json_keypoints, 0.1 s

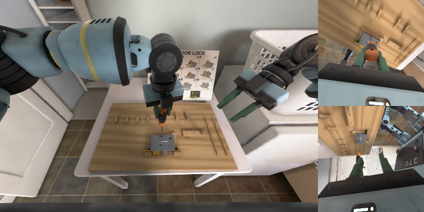R 423 -212 1006, -23 63 -74, -94 -35 0, 46. L 455 -13 959, 1 -1 -100, 26 -96 1, 32. Base. Head 0 48. Camera 203 0 1278, 67 0 -74, 0 -100 0
{"right": {"points": [450.9, -288.0, 1095.4, 454.2, -201.2, 1006.3, 392.6, -223.8, 1006.1]}, "left": {"points": [454.0, -11.9, 1079.5, 461.8, -37.9, 959.7, 448.0, 12.7, 959.3]}, "base": [0.0, 0.0, 0.000], "head": [-0.001, 0.839]}

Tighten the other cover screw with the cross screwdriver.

{"right": {"points": [451.1, -288.1, 1095.0, 454.5, -201.3, 1005.9, 392.8, -224.0, 1005.7]}, "left": {"points": [454.5, -13.6, 1078.5, 450.1, -32.9, 958.5, 460.2, 5.6, 958.5]}, "base": [-0.1, -0.1, 0.000], "head": [0.000, 0.838]}
